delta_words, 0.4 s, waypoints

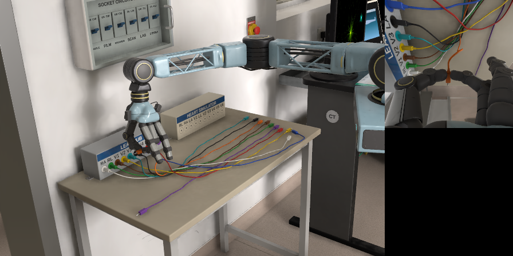R -211 688 1470, -4 99 -15, 79 -6 -61, 5, tips 0 -16 157, 30 95 176, 0 12 159, -30 106 172. Base. Camera 799, -2 38 92, 100 6 0

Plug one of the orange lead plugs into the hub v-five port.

R right 36 away 63 tipnear 4 cw 29 tipright 3 close 5t500514492i500499500m500480487r500503498 B500500500
